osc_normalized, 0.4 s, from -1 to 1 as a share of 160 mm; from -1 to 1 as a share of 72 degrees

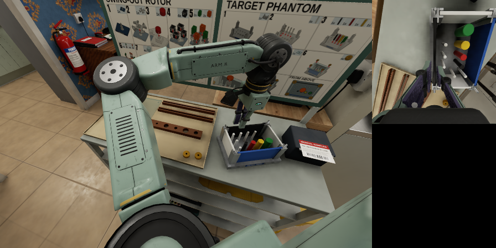R 485 -360 966, 0 0 -100, -96 27 0, 12. Base. Head -23 47. Camera 229 -31 1347, 63 -27 -73, -39 -92 0

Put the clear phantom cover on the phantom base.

[0.316, 0.281, 0.134, 0.001, 0.005, 0.130, 0.27, 0.000, 0.000, 0.000, 0.000, 0.000]
